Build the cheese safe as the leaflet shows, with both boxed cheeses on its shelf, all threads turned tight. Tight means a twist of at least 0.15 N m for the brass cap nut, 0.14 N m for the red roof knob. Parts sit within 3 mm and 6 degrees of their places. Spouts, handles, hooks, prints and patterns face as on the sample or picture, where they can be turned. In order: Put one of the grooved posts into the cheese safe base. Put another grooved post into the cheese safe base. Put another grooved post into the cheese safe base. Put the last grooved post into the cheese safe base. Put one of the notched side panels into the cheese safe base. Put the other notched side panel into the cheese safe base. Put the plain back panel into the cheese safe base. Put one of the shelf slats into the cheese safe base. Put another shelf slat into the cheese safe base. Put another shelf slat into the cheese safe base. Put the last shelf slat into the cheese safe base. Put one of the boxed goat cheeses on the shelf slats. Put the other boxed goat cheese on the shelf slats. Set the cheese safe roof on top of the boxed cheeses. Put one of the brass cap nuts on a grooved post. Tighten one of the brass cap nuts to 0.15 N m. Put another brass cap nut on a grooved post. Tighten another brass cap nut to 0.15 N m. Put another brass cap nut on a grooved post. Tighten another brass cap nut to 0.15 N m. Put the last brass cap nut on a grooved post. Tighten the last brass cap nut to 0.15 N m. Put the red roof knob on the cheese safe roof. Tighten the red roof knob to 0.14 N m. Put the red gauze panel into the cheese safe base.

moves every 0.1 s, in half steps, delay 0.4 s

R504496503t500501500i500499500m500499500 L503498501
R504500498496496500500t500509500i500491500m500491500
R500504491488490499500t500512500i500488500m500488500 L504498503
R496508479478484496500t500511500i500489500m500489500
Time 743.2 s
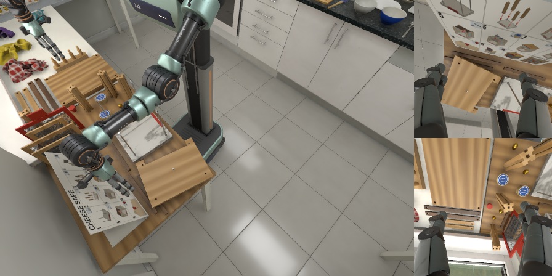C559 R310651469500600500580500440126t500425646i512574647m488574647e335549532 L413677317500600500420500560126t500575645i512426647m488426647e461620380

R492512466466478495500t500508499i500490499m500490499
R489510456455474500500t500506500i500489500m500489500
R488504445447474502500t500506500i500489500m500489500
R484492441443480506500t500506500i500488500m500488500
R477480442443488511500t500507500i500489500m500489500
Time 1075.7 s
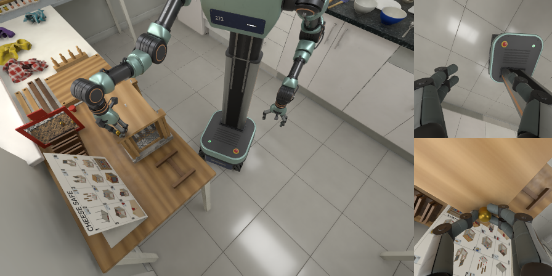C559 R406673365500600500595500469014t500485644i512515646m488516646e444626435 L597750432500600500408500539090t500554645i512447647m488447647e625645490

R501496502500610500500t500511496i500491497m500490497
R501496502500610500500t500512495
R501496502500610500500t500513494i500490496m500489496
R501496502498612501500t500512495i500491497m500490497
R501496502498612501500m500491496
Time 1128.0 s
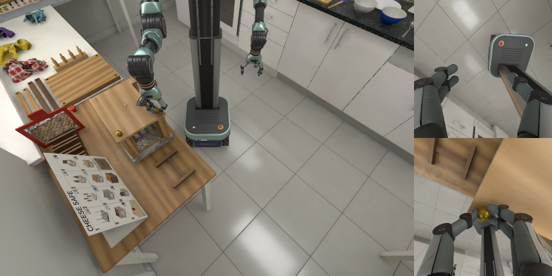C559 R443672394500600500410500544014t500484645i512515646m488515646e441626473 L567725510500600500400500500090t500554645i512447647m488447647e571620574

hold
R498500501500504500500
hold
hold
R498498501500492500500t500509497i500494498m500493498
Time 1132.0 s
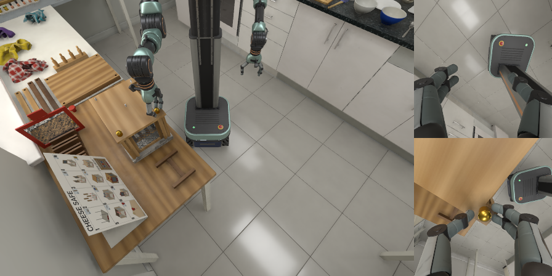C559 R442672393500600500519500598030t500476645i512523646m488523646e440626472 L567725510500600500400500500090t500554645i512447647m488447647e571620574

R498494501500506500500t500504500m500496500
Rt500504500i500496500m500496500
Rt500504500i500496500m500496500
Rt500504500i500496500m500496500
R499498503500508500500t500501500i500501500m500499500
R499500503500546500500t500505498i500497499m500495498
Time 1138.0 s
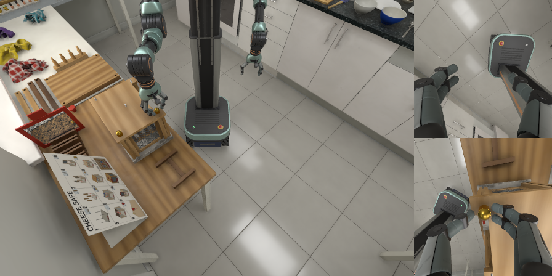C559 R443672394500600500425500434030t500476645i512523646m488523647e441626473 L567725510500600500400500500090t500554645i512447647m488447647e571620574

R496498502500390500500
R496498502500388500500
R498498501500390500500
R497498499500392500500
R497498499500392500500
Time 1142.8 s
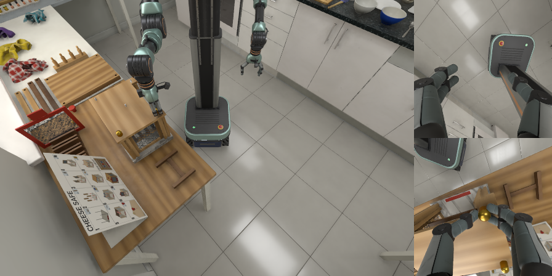C559 R443672394500600500530500405013t500485644i512514646m488515646e441627473 L567725509500600500400500500090t500554645i512447647m488447647e571620574

R501496502500610500500
R501498502500612500500m500488495
R501496502500608500500
R498496501500608500500
R498496501500610500500t500513495i500490496
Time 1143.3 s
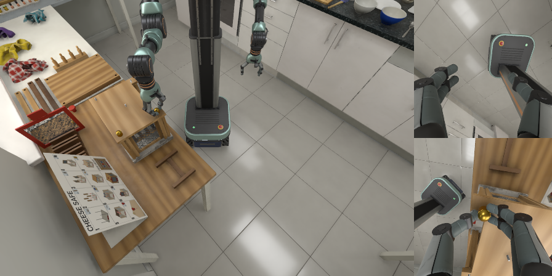C559 R443672394500600500432500426013t500484644i512514646m488515646e441626473 L567725510500600500400500500090t500554645i512447647m488447647e571620574

R498496501500610500500m500489496
R498496501500610500500
R498496501500610500500t500513495
R498496501498612501500
R498496501498602501500
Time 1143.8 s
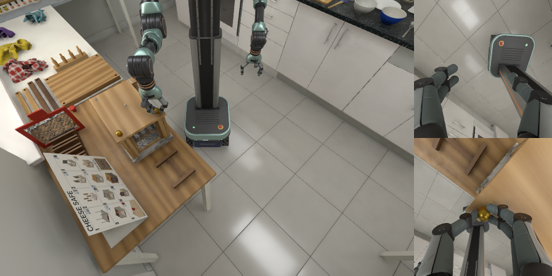C559 R443672394500600500402500522013t500484645i512514646m488515646e441626472 L567725509500600500400500500090t500554645i512447647m488447647e571620574

R498496501500564500500t500511495i500491496m500490496
R498496501500522500500
R498496501500504500500i500492496
Ri500492497
R501496502500498500500t500509496i500493497m500492497
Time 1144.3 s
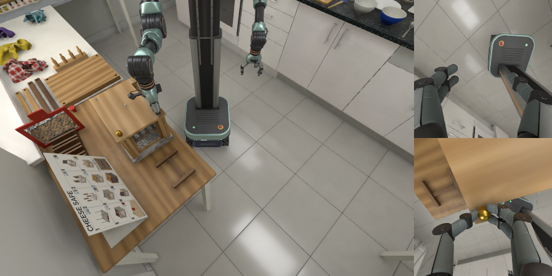C559 R443672393500600500467500594014t500484645i512514646m488515646e441626472 L567725510500600500400500500090t500554645i512447647m488447647e571620574

R501496502500492500500t500503499i500498499m500497499
R501496502500478500500t500499500i500501500m500501500
R501496502499444498500t500498500i500502500m500502500
R502496504499410498500t500497500i500502500m500503500
R500498504500394500500t500496500i500503500m500504500
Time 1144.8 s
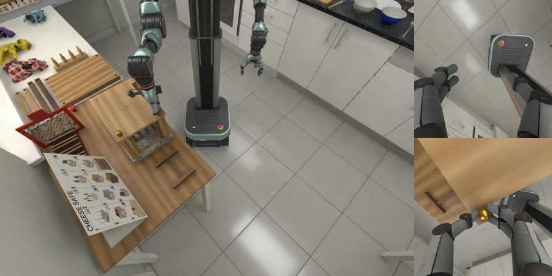C559 R443672393500600500477500597014t500484644i512515646m488515646e441626472 L567725510500600500400500500090t500554645i512447647m488447647e571620574

R500500504500392500500t500495500i500505500m500506500
R500500504500388500500m500504500
R500498504500392500500t500497500
R500498504500390500500i500502500
R498498505500390500500
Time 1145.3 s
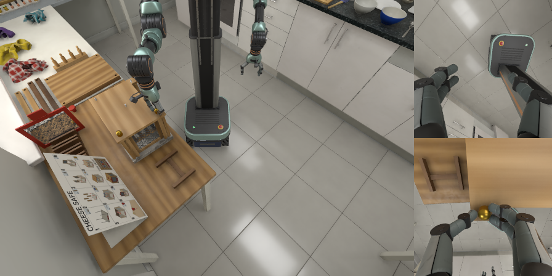C559 R443672394500600500426500567021t500481645i512518646m488519646e441626472 L567725510500600500400500500090t500554645i512447647m488447647e571620574

R498498505500390500500
R498498505500388500500
R497498504499390498500
R497498504499392498500
R496498502500390500500
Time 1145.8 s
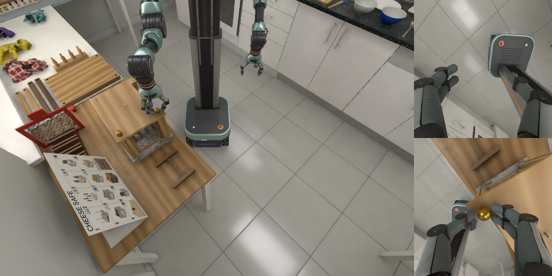C559 R443672394500600500404500471030t500476645i512523646m488523646e441626472 L567725510500600500400500500090t500554645i512447647m488447647e571620574

R496498502500392500500
R496498502500390500500
R496498502500390500500
R498498501500388500500
R498498501500392500500
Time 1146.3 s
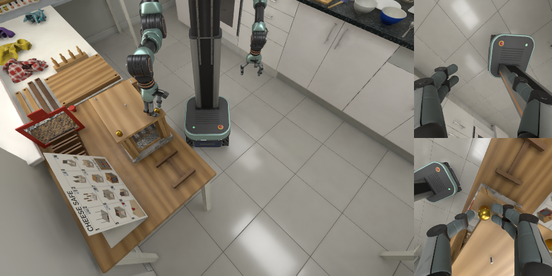C559 R443672395500600500477500403030t500476645i512523646m488523646e441626473 L567725510500600500400500500090t500554645i512447647m488447647e571620574

R498498501500392500500
R498498501500390500500
R498498501500390500500
R500498500500390500500
R499498498500390500500
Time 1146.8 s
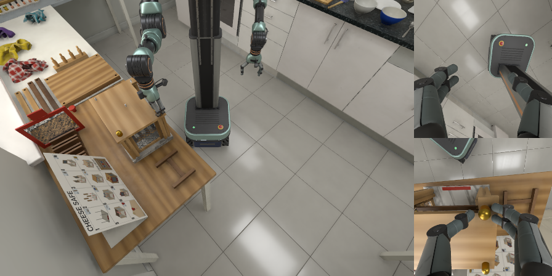C559 R442672394500600501572501431030t500476645i512523646m488523646e440626473 L567725510500600500400500500090t500554645i512447647m488447647e571620574

R500498500499390498500
R500498500499392498500
R500498500500390500500
R502498499500390500500
R503498501500396500500
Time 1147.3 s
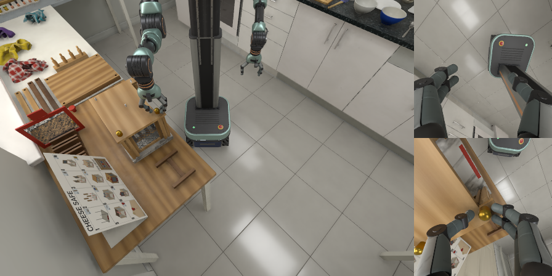C559 R442672394499600500596500527030t500476645i512523646m488523646e440626472 L567725510500600500400500500090t500554645i512447647m488447647e571620574

R502498504498434501500
hold
R499498503500496500500
hold
hold
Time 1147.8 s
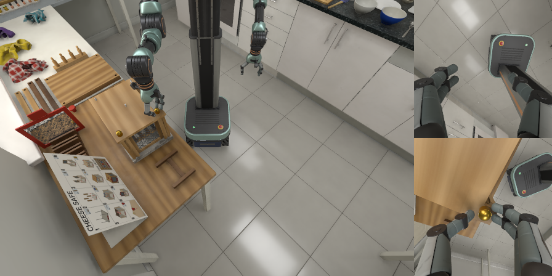C559 R442672393500600500528500596030t500476645i512523646m488523646e440626472 L567725510500600500400500500090t500554645i512447647m488447647e571620574

R498502501500504500500t500503500i500497500m500496500
R498502501500506500500i500496500m500495500
R499500503t500503500
R499500503500502500500t500503501i500496501m500495500
Rt500503501i500496501m500495500
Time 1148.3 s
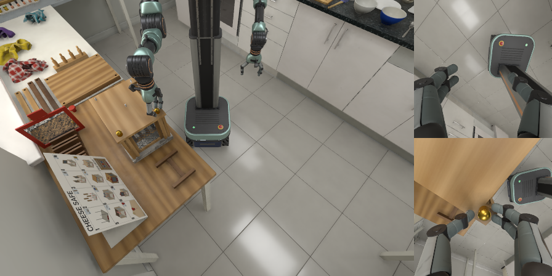C559 R442672393500600500518500598030t500476645i512523646m488523646e441626472 L567725510500600500400500500090t500554645i512447647m488447647e571620574

R499498503499508498500t500504500i500496500m500500501
R499498503499546498500t500502499i500498499m500498499
R496498502500588500500t500507497i500494497m500493497
R496498502500606500500t500508496i500494497m500491496
R497498504500610500500t500511495i500491497m500489496
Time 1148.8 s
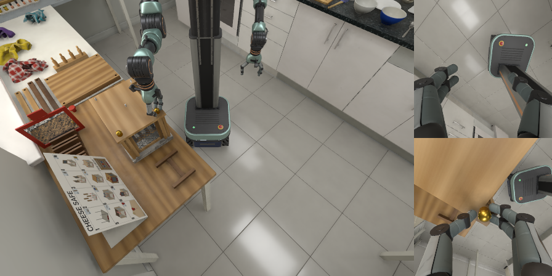C559 R442673393500600500521500598020t500481645i512518647m488518647e440626472 L567725510500600500400500500090t500554645i512447647m488447647e571620574

R499496503500612500500t500514494i500489496m500486495
R499496503500608500500t500517493i500487495m500484494
R499496503500610500500t500517492i500487495m500483493
R499496503500610500500t500518492i500487495
R499496503499610503500t500517492
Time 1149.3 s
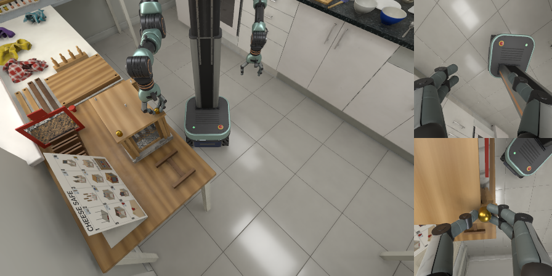C559 R442673394500600500583500556014t500485644i512515645m488516646e440626472 L567725510500600500400500500090t500554645i512447647m488447647e571620574

R499496503499610503500t500516493m500484494
R498496501500608500500
R498496501499612498500t500515493i500488495
R498496501498610501500i500489496m500485494
R498496501500610500500t500515494m500486495
